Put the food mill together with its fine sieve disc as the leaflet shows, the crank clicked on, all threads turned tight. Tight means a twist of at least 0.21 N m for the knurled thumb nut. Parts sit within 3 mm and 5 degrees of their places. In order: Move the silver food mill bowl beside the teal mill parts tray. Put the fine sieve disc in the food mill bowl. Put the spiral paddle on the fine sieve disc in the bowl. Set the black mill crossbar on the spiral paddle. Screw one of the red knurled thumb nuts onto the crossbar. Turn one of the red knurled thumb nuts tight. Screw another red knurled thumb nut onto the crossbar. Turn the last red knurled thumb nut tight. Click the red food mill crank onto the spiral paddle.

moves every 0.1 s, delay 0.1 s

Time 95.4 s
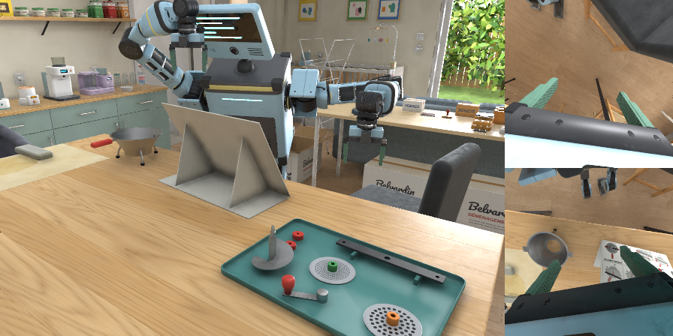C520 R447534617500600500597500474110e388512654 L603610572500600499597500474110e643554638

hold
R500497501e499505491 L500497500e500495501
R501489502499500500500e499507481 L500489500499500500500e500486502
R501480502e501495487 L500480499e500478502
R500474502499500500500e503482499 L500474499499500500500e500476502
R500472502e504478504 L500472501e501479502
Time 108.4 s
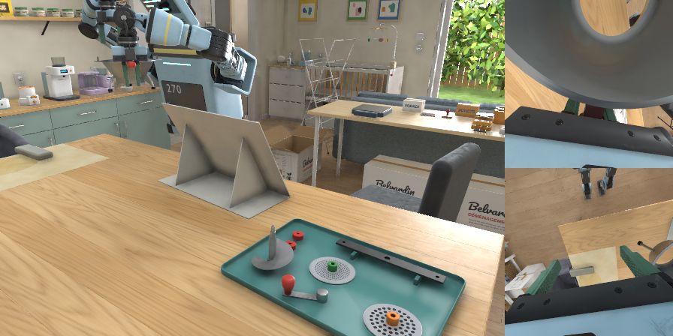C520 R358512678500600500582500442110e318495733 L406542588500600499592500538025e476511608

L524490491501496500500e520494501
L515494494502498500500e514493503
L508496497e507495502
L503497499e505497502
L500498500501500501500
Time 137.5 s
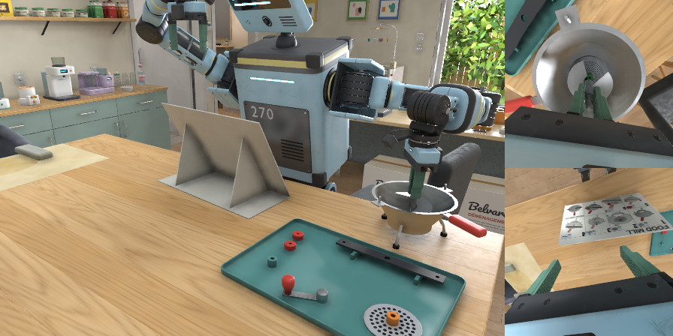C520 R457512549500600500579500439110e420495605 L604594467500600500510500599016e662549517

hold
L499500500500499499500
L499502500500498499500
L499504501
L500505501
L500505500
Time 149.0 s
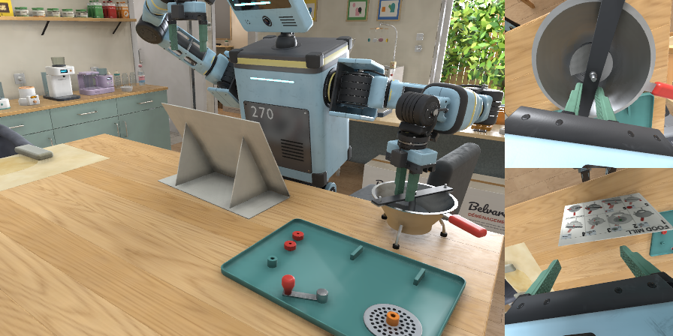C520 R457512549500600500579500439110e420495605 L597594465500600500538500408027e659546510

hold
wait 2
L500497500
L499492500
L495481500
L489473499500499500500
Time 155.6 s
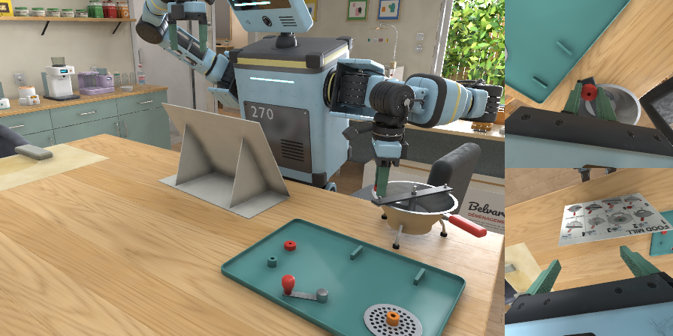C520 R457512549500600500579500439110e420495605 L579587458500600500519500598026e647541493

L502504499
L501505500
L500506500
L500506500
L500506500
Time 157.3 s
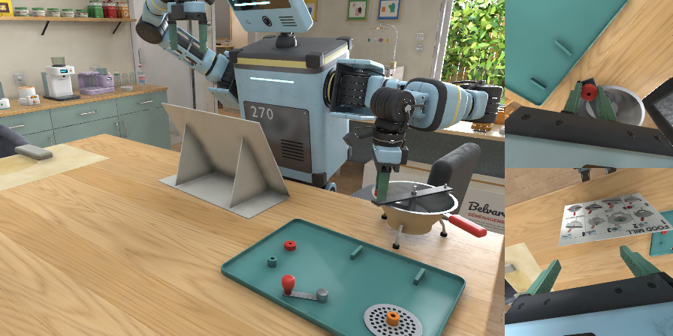C520 R457512549500600500579500439110e420495605 L580590458500600500522500597026e648542494

L501502499500539500500
L501502499500539500500
L501501499500539500500
L501501499500539500500
L501501499500539500500
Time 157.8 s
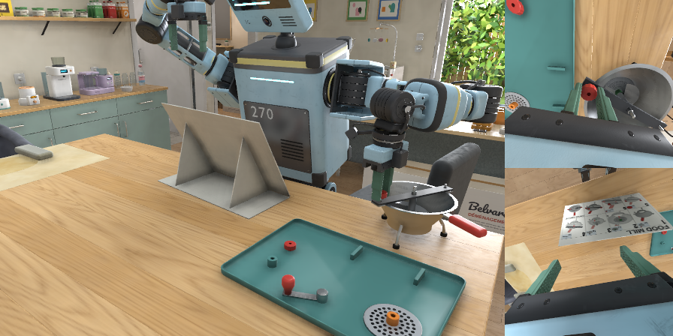C520 R457512549500600500579500439110e420495605 L580590458500600500580500560026e648542494

L501501500500539500500
L501501500500539500500
L501501500500539500500
L500502500500540500500
L500502500500539500500
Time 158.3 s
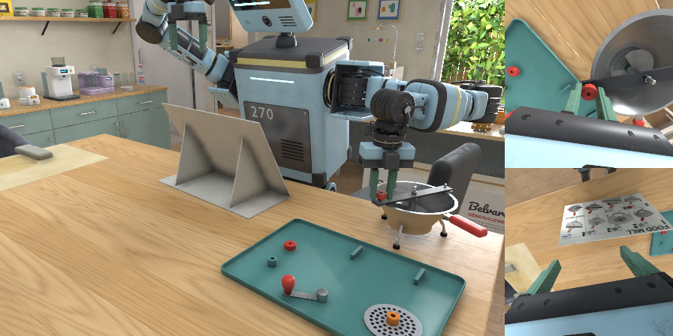C520 R457512549500600500579500439110e420495605 L580591457500600500600500490026e648542494

L501501500501539500500
L501501500501539500500
L501501501500540500500
L501502501500539500500
L501502500501539501500
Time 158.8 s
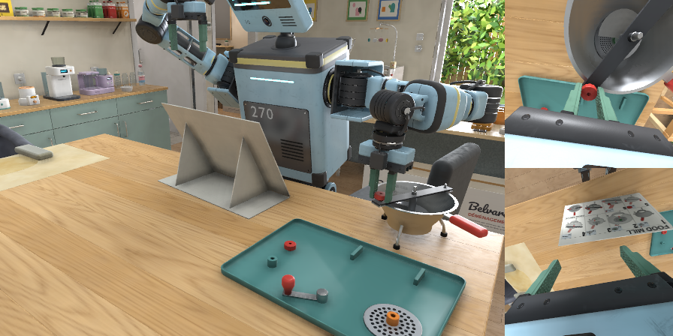C520 R457512549500600500579500439110e420495605 L580591457500600499560499420026e648542494

L501502500501539500500
L501502500501540500500
L501502500501540500500
L501501500501539500500
L501501500501539500500
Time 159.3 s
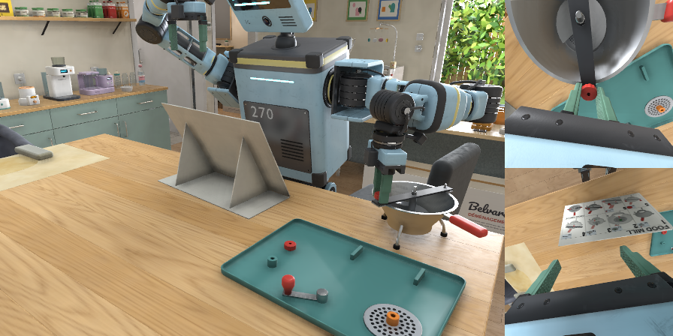C520 R457512549500600500579500439110e420495605 L580591457500600499491499400026e648542494

L501501500501540500500
L501502501501540500500
L501501501501539500500
L501501500501539500500
L501501500501539500500
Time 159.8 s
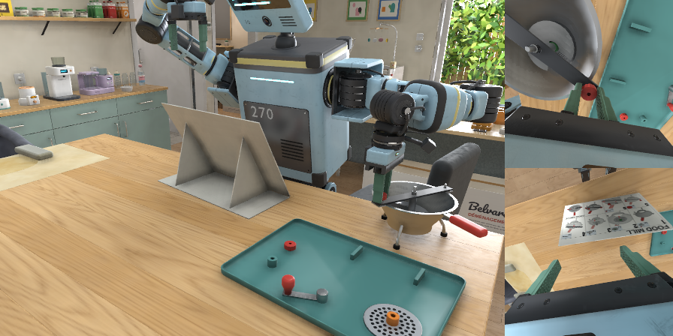C520 R457512549500600500579500439110e420495605 L580591457500600499431499428026e648541494

L501502500501540500500
L501501500501540500500
L501501500501540500500
L501502500500539500500
L501502500500539500500
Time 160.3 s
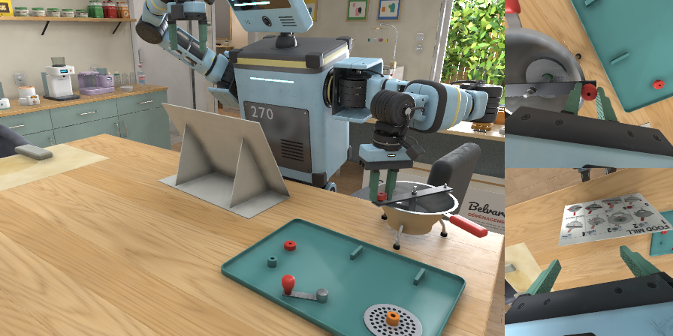C520 R457512549500600500579500439110e420495605 L580591457500600500400500494026e648541494

L501501500501540500500
L501501500500540500500
L501501500500535500500
L501501500500519500500
L501501500500506500500
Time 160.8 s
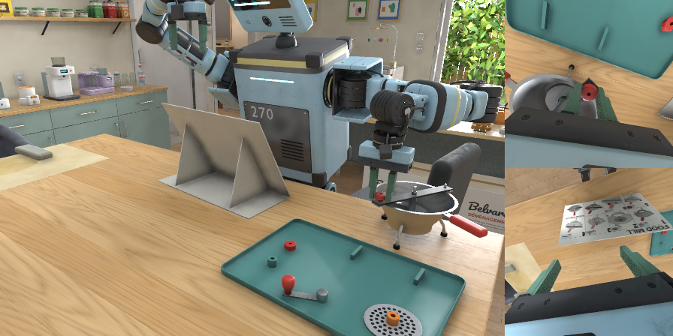C520 R457512549500600500579500439110e420495605 L580591457500600500421500561026e648541494

hold
hold
L501501500500477500510
L501501500500455499508
L501501500500448499500
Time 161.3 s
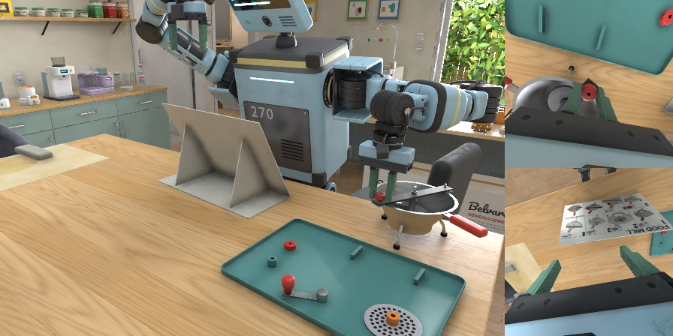C520 R457512549500600500579500439110e420495605 L580591457500600500417500555026e648541494

L500500500500448500500
L499500500500448500500
L499500500500447500500
L500500500500448499500
L501500500500448499500
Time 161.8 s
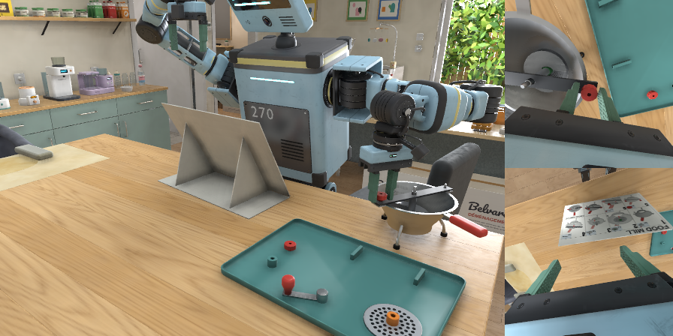C520 R457512549500600500579500439110e420495605 L580592457500600500408500460034e648541494

L500500500499448500500
L500500500499447500500
L500500500500447499500
L500500500501448499500
L499500500500448500500
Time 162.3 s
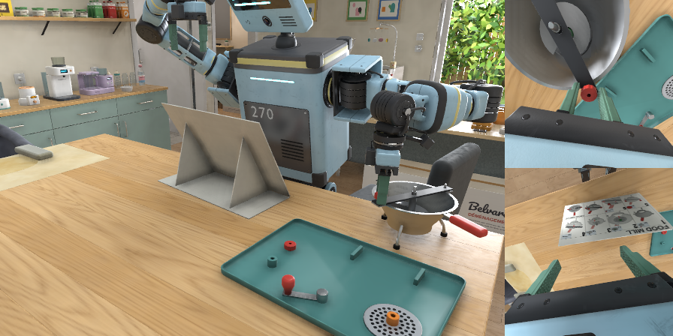C520 R457512549500600500579500439110e420495605 L580592457500600500483500401034e648541494

L500500500500447500500
L500500500500448500500
L500500500500448499500
L500500500500448499500
L500500500500447500500
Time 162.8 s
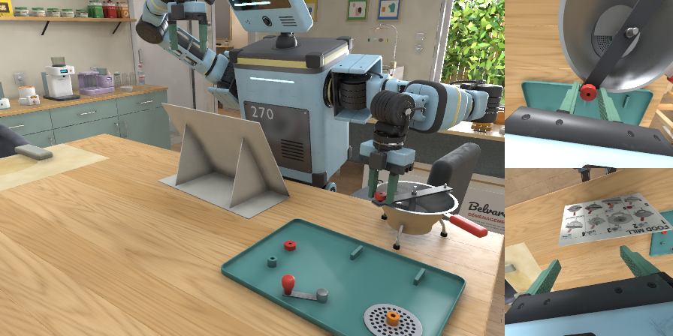C520 R457512549500600500579500439110e420495605 L580592457500600500573500432034e648541494

L500500500500447500500
L500500500500448499500
L500501500500448499500
L500500500499447500500
L500500500499448500500
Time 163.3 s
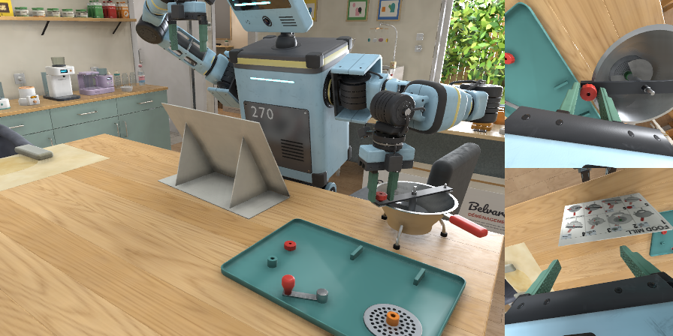C520 R457512549500600500579500439110e420495605 L580592457500600501597500524034e648541494

L500500500500447499500
L500500500500448499500
L500500500500448500500
L500500500500448500500
L500500500500454500484
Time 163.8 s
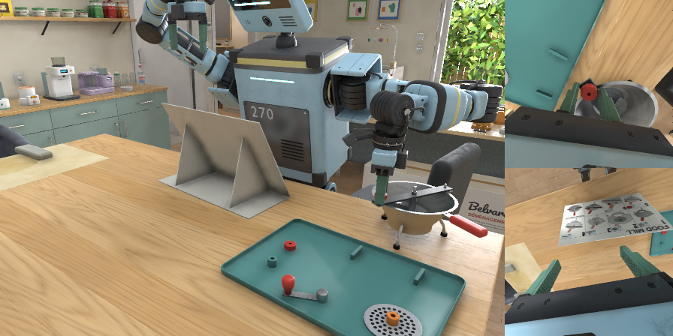C520 R457512549500600500579500439110e420495605 L580592457500600500533500594034e648541494

L500500500500492500500
L500500500500532500500
L500500500500551500500
L500500500500554501500
L500500500500554501500
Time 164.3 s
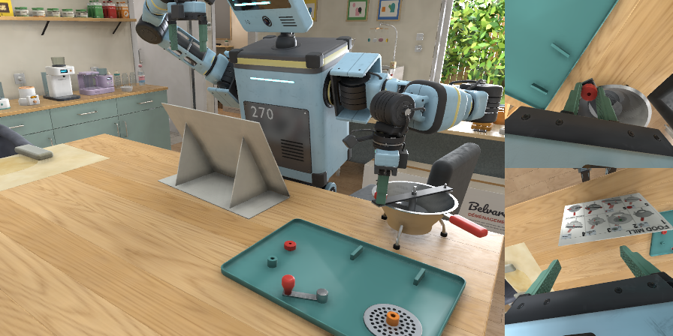C520 R457512549500600500579500439110e420495605 L580592457500600500539500592027e648541494

L500500501500555500500
L500500501500554500500
L500500500501554501500
L501500500501554501500
L501500500500554501500
